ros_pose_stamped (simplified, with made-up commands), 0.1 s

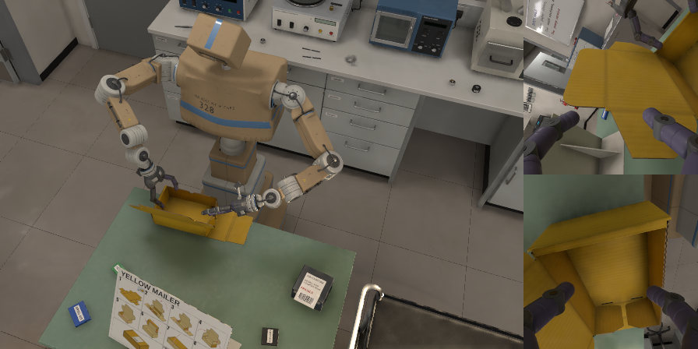R 453 -94 971, 1 38 -93, -98 20 7, 75, tips 0 -46 146, 0 46 147. L 534 120 1077, 41 -88 -24, -53 -2 -85, 66, tips 0 42 146, 0 -41 146. Base. Camera 1348 584 2506, -58 -19 -79, -32 95 1
right_pose: {position: {x: 0.4528, y: -0.0938, z: 0.9709}, orientation: {x: -0.615, y: 0.764, z: 0.148, w: 0.124}}
right_gripper: {position: 0.0753}
right_thumb: {thumb_x: 0.0000, thumb_y: -0.0463, thumb_z: 0.1463}
right_index: {index_x: 0.0000, index_y: 0.0456, index_z: 0.1465}
left_pose: {position: {x: 0.5336, y: 0.1201, z: 1.0770}, orientation: {x: 0.357, y: -0.700, z: 0.618, w: 0.022}}
left_gripper: {position: 0.0659}
left_thumb: {thumb_x: 0.0000, thumb_y: 0.0417, thumb_z: 0.1459}
left_index: {index_x: 0.0000, index_y: -0.0408, index_z: 0.1463}
base: {forward: 0.0000, left: 0.0000, turn_left: 0.000}

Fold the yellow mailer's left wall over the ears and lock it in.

right_pose: {position: {x: 0.4514, y: -0.0883, z: 0.9687}, orientation: {x: -0.646, y: 0.734, z: 0.158, w: 0.139}}
right_gripper: {position: 0.0755}
right_thumb: {thumb_x: 0.0000, thumb_y: -0.0465, thumb_z: 0.1463}
right_index: {index_x: 0.0000, index_y: 0.0457, index_z: 0.1465}
left_pose: {position: {x: 0.5454, y: 0.1328, z: 1.0786}, orientation: {x: 0.417, y: -0.659, z: 0.623, w: 0.065}}
left_gripper: {position: 0.0667}
left_thumb: {thumb_x: 0.0000, thumb_y: 0.0420, thumb_z: 0.1460}
left_index: {index_x: 0.0000, index_y: -0.0414, index_z: 0.1462}
